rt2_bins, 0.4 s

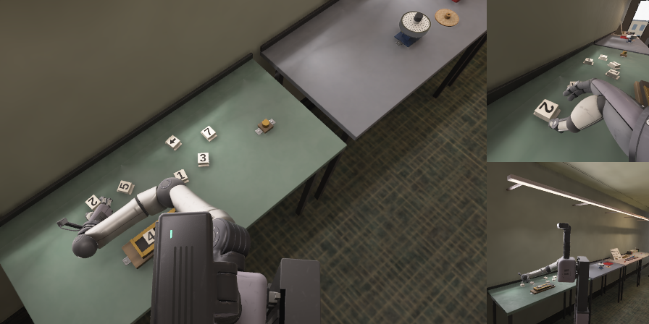R 534 -320 60, 55 -41 -72, -59 -80 0, 49, tips 13 8 105, 20 70 105, 5 70 105, -8 34 55. Base. Camera 9 79 1311, 3 -44 -90, -100 -8 0

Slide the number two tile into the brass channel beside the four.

0 129 128 126 128 128 124 98 128 128 128 128 128 128 128 128 128 128 128 128 128 128 128
